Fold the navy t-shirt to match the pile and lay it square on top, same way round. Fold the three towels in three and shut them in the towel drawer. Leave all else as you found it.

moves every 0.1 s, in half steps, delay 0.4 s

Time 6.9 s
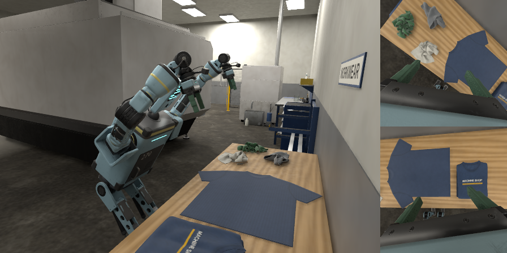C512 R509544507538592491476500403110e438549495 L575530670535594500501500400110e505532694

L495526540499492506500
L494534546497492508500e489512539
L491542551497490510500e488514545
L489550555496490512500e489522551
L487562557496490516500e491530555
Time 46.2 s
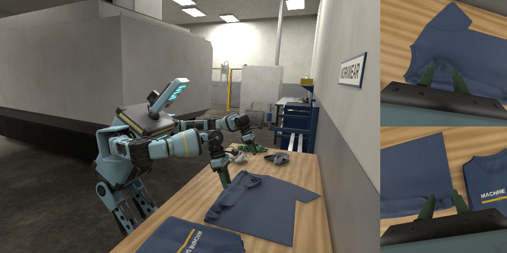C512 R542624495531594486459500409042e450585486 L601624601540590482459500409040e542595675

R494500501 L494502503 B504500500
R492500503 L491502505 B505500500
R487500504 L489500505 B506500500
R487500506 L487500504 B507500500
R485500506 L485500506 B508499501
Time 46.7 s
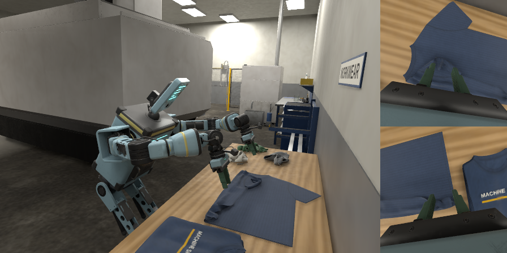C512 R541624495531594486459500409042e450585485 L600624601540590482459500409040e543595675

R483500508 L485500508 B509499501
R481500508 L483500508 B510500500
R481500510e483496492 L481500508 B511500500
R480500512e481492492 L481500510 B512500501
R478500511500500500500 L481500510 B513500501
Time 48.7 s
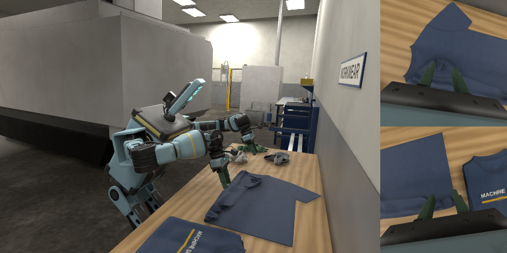C512 R541624494532594485458500409042e458584464 L600624601540590481458500409040e562596683

R470500514 L472500513 B516500501
R470500514 L472502515 B516499501
R472500513 L472502513 B515499500
R472500511 L475500509e494494513 B514500500
R474500511 L476500511e494494513 B514500500
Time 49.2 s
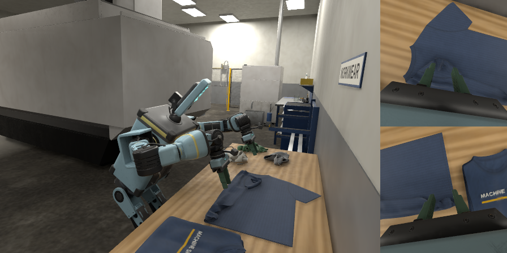C512 R541624494532594485459500409042e461585459 L601624601540590482459500409040e569596683

R476498513 L476500513500502500500e492494513 B513500501
R478500511 L479500509e495500509 B513500501
R479502509 L479500507e495496511 B512499501
R479502507 L481502510e495498507 B511499500
R481496508 L483496508 B510500500
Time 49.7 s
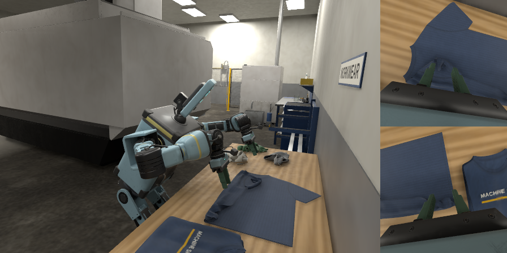C512 R541624494532594485459500409042e465585454 L601625601540590482459500409040e574596684

R483502510 L483502508 B509500500
R485500508 L487502508 B508500501
R487500504 L487500504 B507500501
R489500505500502500500 L489500505 B506500500
R489500505 L491500505 B505499500
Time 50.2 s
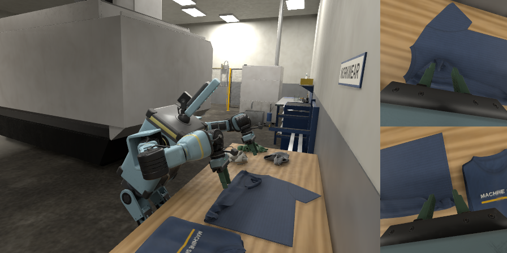C512 R541624494532594485459500409042e468584451 L601624601540590481458500409040e578595684

R492500503 L494500503 B504500500
R496500501 L494498501 B503500500
R498498502
hold
R498500500
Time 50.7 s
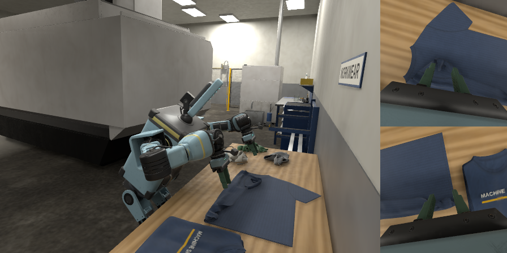C512 R541624494532594485459500409042e470584449 L601624601540590482458500409040e581595684

hold
hold
R498504500 L500504500
R490524503503500504500 L493526505
R481544506505500511500 L485550510498500498500
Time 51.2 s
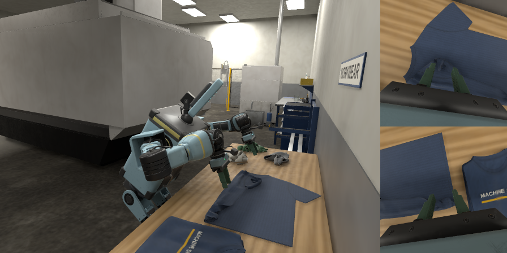C512 R541624494532594485458500409042e470584448 L601624601540590482458500409040e581595684

R477552507504500513500 L482560512499500496500
R475554507506500513500 L482560512499500496497
R475554507506500513500 L482560512
R475554507506500513500 L483560510498498498496
R475554507507500511500 L485560510499498496500
R477550505505500511500e492514497 L485556510
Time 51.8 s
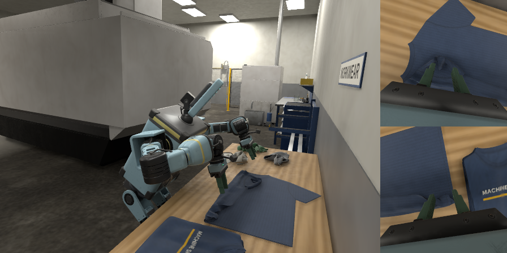C512 R538632495526596488458499409042e469588448 L598633603541589481458500409040e579599688

R486530502503500506500 L489534507
R496508501
hold
R500500500 L500500500
R506500497 L502502500
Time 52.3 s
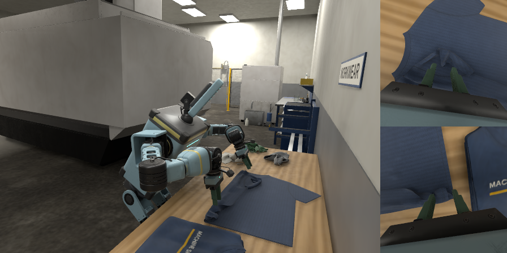C512 R531647497515599493458500409042e468593447 L593649606544588480459500409035e576606692

R532496486498500498500 L504514499
R562492476499500496500 L509528495e502502498
R575492469497500496500 L511534493e502506496
R575494469497500494500 L511530493500500500497
R570494471497500494500 L507528495
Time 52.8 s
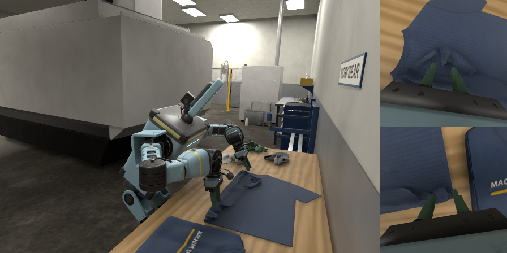C512 R532648496514599494459500409042e467594447 L593651606544588480459500409035e575607693

R568496470497500494500 L505528495
R566498470497500494500e533494510 L506526497
R566498470497500494500 L506522497
R564498472497500494500 L504520497
R562502474 L504518497
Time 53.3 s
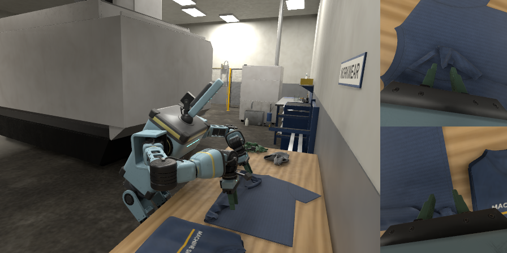C512 R551646488519598491458500409042e477593449 L595659604543588481459500409032e576609691

R560504475499500496500 L506516499
R558504475499500496500 L504516499
R558504475497500496500 L504516499
R558506475e532498516 L504514499
R553510477499500496500 L502512498
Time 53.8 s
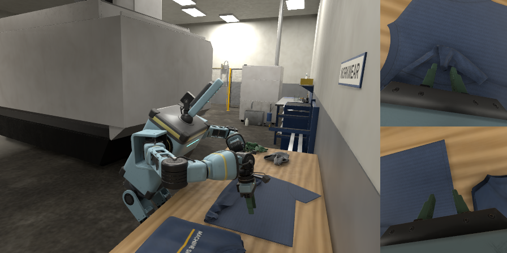C512 R569646481523597490459500409042e486593452 L597665604543588481459500409032e576612690

R549508478499500496500 L502508500
R530504488 L500504500500500500497
L500502500500500500509
R500500500
hold
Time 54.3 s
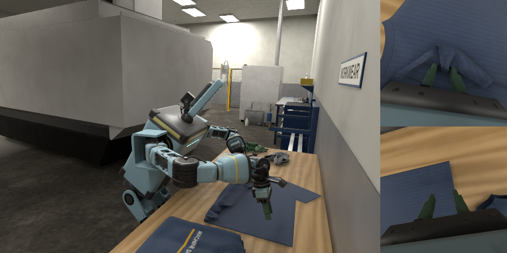C512 R584648474526596488459500409042e496594456 L598669603543588480459500409032e576614690

hold
hold
L502498498500500500490
L504498499500500500490
L504498499500500500490
L502498498500500500490
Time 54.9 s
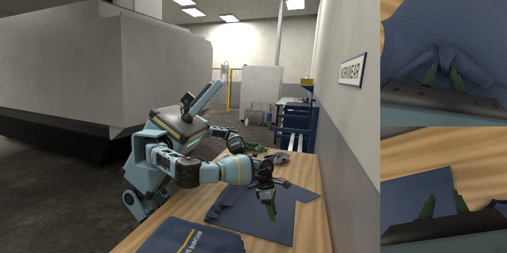C512 R587648473527596488459500409042e498595458 L598669603543588481459500409031e576614690

hold
hold
L500500500500500500494
L500500500500500500494
hold
hold
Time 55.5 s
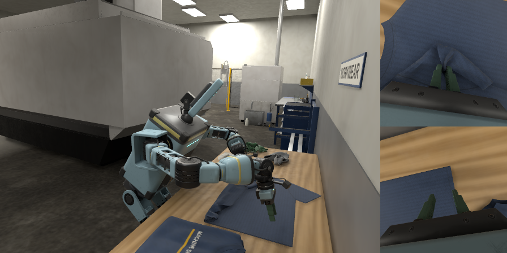C512 R587648473527596488459500409042e498595458 L598669603543588480459500409011e576614690

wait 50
L504480499505500511500
L508462497511500524500
L511456495513500528500
L511462493513500528500
L513472492513500528500
L517482492512500530500e523482461
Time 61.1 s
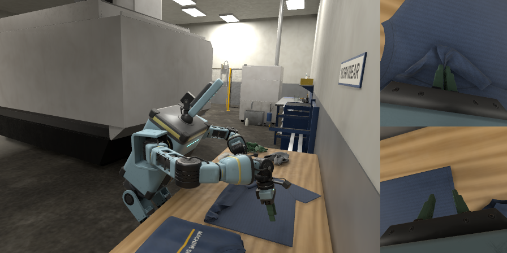C512 R587648473527596488459500409042e498595458 L599667603541590482459500409004e577613689

L521490491514500530500
L524496489514500532500
L526498487514500532500
L528498487514500532500
L528498487514500532500
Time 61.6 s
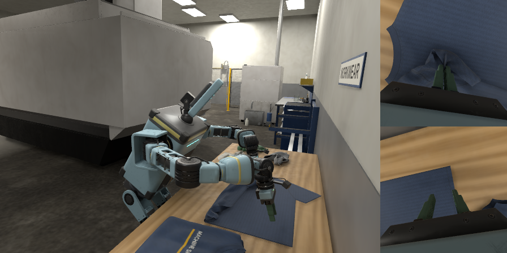C512 R587648473527596488459500409042e498595458 L603659601515599493459500409004e583608680

L526498489514502530500
L524502489515502528500
L519508490513500524500e510490439
L517518492511500524500e508486440
L517522492511500524500e504490436
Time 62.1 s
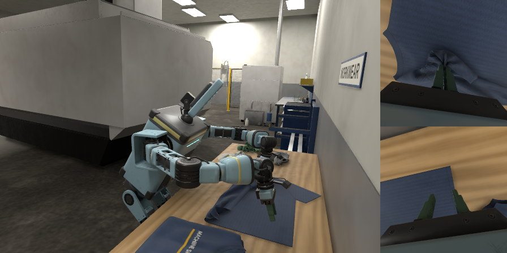C512 R587648473527596488459500409042e498595458 L610658598485599506459500409004e589607664

L515530494511500524500e501500430
L513530494510500519500e496508433
L506520497506500513500
hold
hold
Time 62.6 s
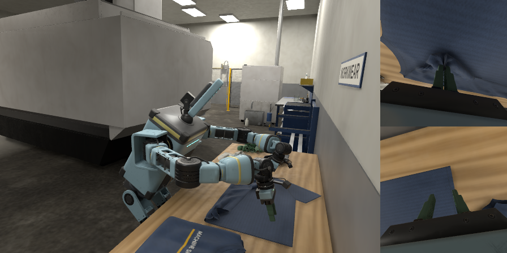C512 R587648473527596488459500409042e498595458 L616661595461590518459500409004e591605646

hold
hold
hold
hold
hold
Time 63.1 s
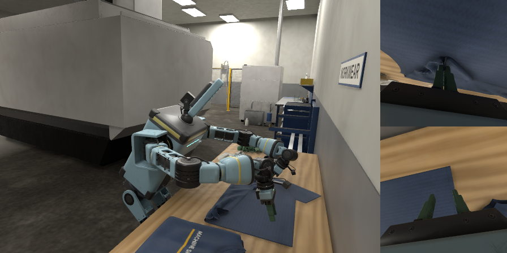C512 R587648473527596488459500409042e498595458 L618665595452585522459500409004e591607636

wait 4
L500504500500500500511
L500506500500500500526
L500506500
hold
hold
L502496500498500498503
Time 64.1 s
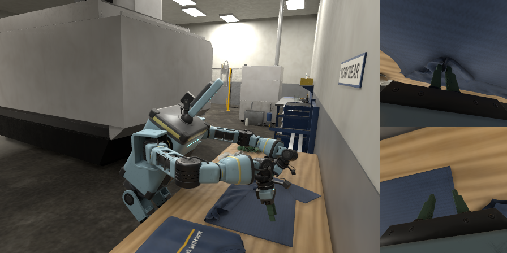C512 R587648473527596488459500409042e498595458 L618666595452585522459500409018e591607636

L508482497495500489500
L515466494492500481503
L521454491489500476500
L528450487489500476500
L532456484487500472500
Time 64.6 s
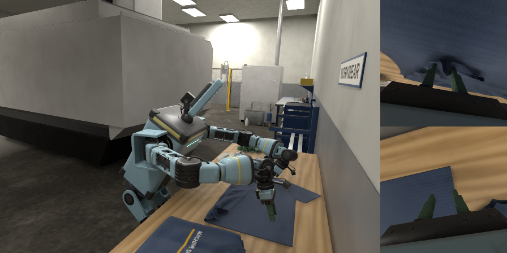C512 R587648473527596488459500409042e498595458 L618665595454586521459500409033e591607637

L536466484486500468500
L539474483484500468500
L543474481484500468503e499478524
L545478480484498468500
L547482478484498468500
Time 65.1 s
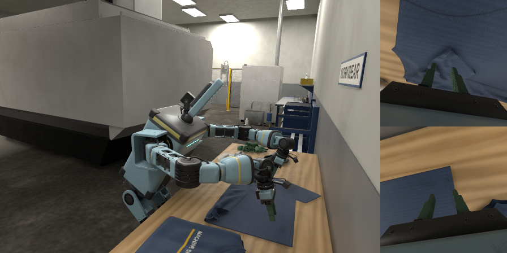C512 R587648473527596488459500409042e498595458 L625654591476596511458500409036e591600644

L547488478486500466500
L549490478486500466500
L549496476484500468500
L552502474484500468503
L554506475486500468500
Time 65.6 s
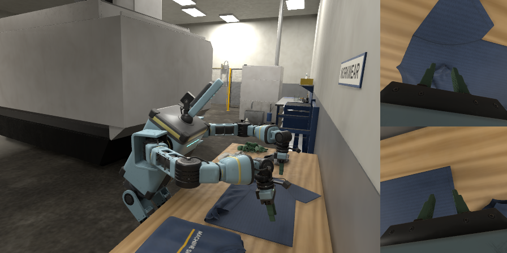C512 R587648473527596488459500409042e498595458 L637648586506600497459500409039e591595650

L556510475486500468500e500510502
L556514473486500468500e498512502
L554516475486500470500
L532514484490500481500
L511506495
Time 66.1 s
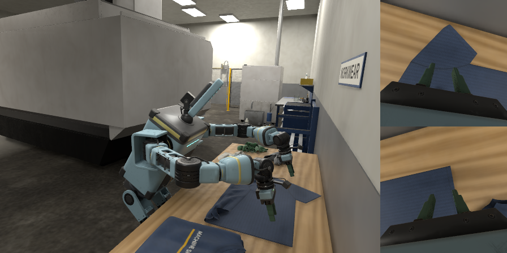C512 R587648473527596488459500409042e498595458 L651648579536592484459500409042e591597652

hold
L500500500
L496502501
L479506509505500509500
L460508517510500517497
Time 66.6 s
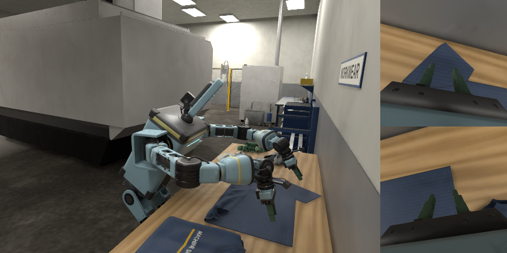C512 R587648473527596488459500409042e498595458 L660650575551583477459500409042e591601652

L451506520509500521500
L449508522509500523497
L451510522511500524500
L449510522511500524500e499488508
L449508522511500522500
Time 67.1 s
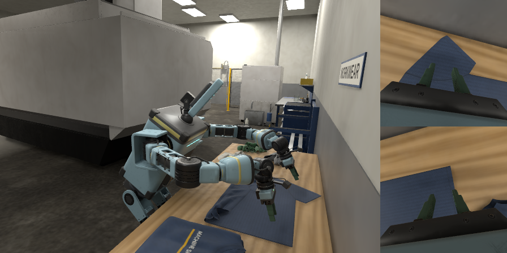C512 R587648473527596488459500409042e498595458 L654651577544587480459500409039e591600653

L449506522511500522497
L449508522509500523500
L449508520509500523500
L451508522511500524500
L453506520509500521500
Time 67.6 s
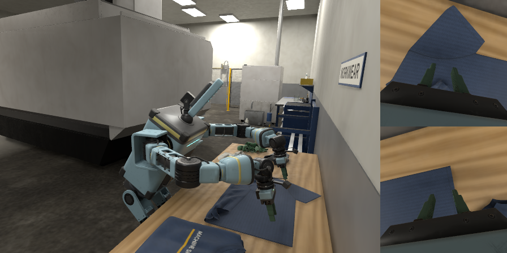C512 R587648473527596488459500409042e498595458 L640654583525596489459501409035e591598656

L470504512506500513500
hold
hold
hold
L498522498500500502497
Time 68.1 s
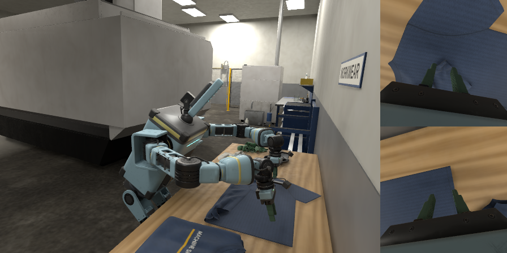C512 R587648473527596488459500409042e498595458 L627655589505600497459500409035e590599658

L495544495501500504500e501514490
L495550495503500506500
L497540496503500506500
L498534498
L498530500
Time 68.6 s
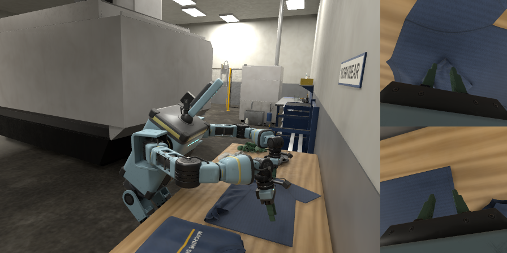C512 R587648473527596488459500409042e498595458 L626659588504600498459500409032e590600658

L500524502
L500516500
L500508500
hold
hold
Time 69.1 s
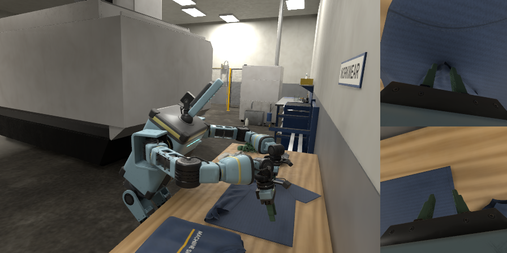C512 R587648473527596488459500409042e498595458 L625669588500600500459500409032e590604655

L500500500500500500492
hold
hold
hold
L500500500500500500495
hold
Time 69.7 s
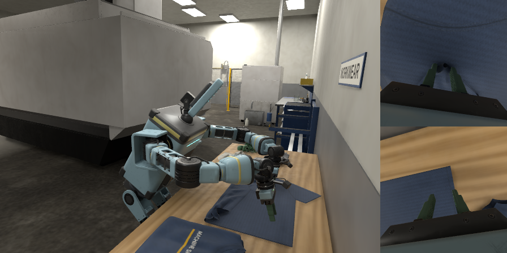C512 R587648473527596488459500409042e498595458 L625670588500600500459500409025e590606655

hold
hold
L500500500500500500493
hold
hold
hold
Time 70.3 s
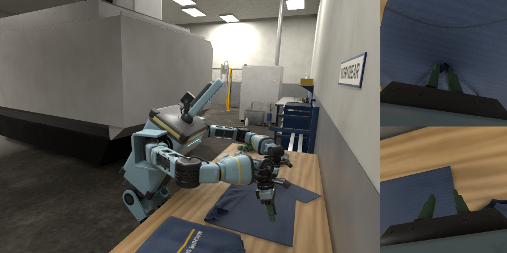C512 R587648473527596488459500409042e498595458 L626670588500600500459500409019e590606655

L500500500500500500494
L500500500500500500494
hold
hold
hold
hold
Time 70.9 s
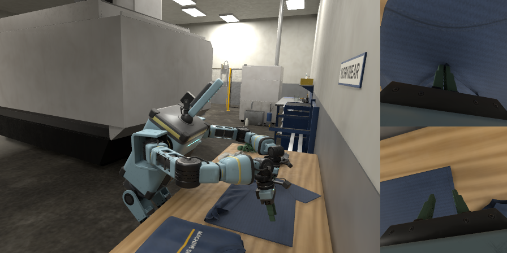C512 R587648473527596488459500409042e498595458 L625670588500600500459500409004e590606655

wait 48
L500496500
L498488500
L496478501
L494470503
L496474503
L498486502
hold
hold
hold
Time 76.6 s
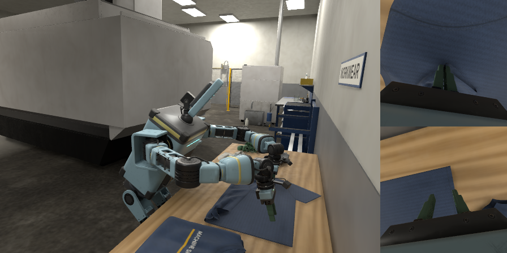C512 R587648473527596488459500409042e498595458 L625666588500600500459500409004e590604656

L481468508e498480518
L460434517502500502500e496464532
L449422522501500504500e493464537
L449428522e494470531
L449434522501500504500e492472533
L447442523
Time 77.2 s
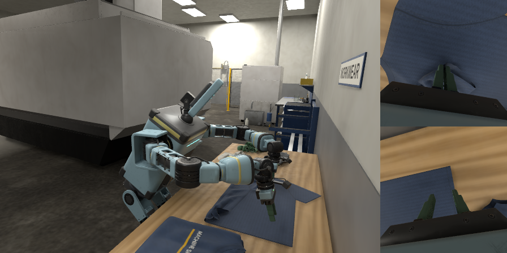C512 R587648473527596488459500409042e498595458 L623662589500600500459500409004e590601657

L447448521501500504500
L445456521503500504500
L441464523503500506500
L436470524503500508500
L430472525505500509500e491484523
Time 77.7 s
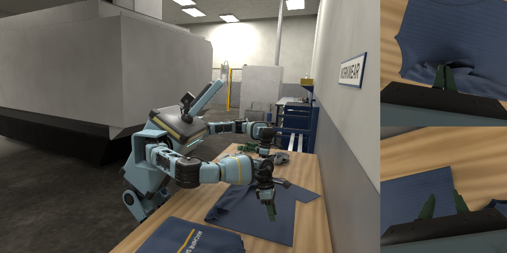C512 R587648473527596488459500409042e498595458 L609643595497600501459500409004e588593667

L424474525505500509500e491480521
L420476526505500509500
L420478526503500508500
L424480527503500508500
L428482525505500509500
